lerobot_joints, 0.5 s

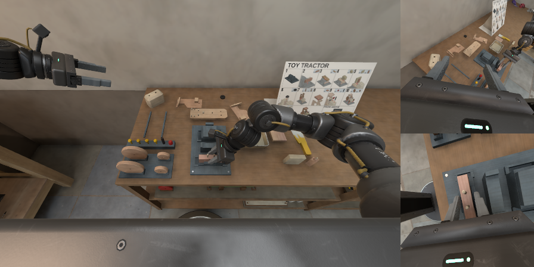R joints 63 30 -80 118 -66 -19 -103, 402 -48 834, 1 50 -87, 100 -1 0, 32. L joints 124 72 -123 109 -25 26 -95, 558 318 1125, 43 -75 -50, -86 -50 0, 80. Torso joints 728. Base. Head 0 55. Camera 122 0 1413, 57 0 -82, 0 -100 0
{"right_j1.pos": 62.6, "right_j2.pos": 29.7, "right_j3.pos": -80.5, "right_j4.pos": 118.5, "right_j5.pos": -65.9, "right_j6.pos": -19.2, "right_j7.pos": -102.9, "right_grip.pos": 29, "left_j1.pos": 123.6, "left_j2.pos": 71.7, "left_j3.pos": -123.0, "left_j4.pos": 109.1, "left_j5.pos": -25.2, "left_j6.pos": 26.3, "left_j7.pos": -94.5, "left_grip.pos": 73, "t1.pos": 727.9, "forward.pos": 0.0, "left.pos": 0.0, "turn_left.pos": 0.0, "pan.pos": -0.1, "tilt.pos": 55.0}

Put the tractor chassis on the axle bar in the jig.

{"right_j1.pos": 65.9, "right_j2.pos": 29.5, "right_j3.pos": -79.4, "right_j4.pos": 121.5, "right_j5.pos": -68.5, "right_j6.pos": -17.2, "right_j7.pos": -97.8, "right_grip.pos": 29, "left_j1.pos": 123.6, "left_j2.pos": 71.7, "left_j3.pos": -123.0, "left_j4.pos": 109.1, "left_j5.pos": -25.2, "left_j6.pos": 26.3, "left_j7.pos": -94.6, "left_grip.pos": 73, "t1.pos": 728.0, "forward.pos": 0.0, "left.pos": 0.0, "turn_left.pos": 0.0, "pan.pos": -0.1, "tilt.pos": 54.9}
